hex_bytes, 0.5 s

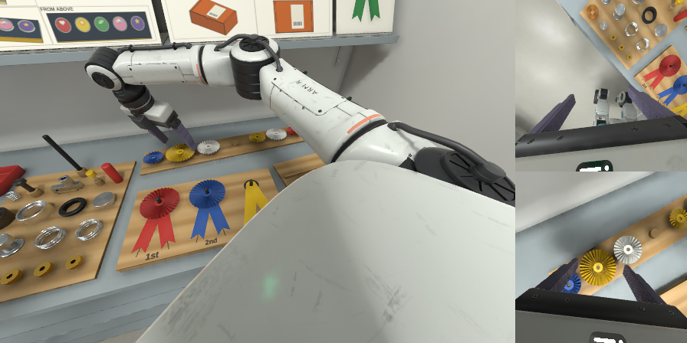R -269 350 475, 12 94 32, 94 0 -35, 109. L -367 167 -43, 0 100 0, 35 0 94, 128. Base. Head -52 46. Camera 414, 0 72 70, 100 0 0

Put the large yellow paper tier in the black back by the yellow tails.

7FC7BE8A27F37FA80F257800800800800800800000800800800800800
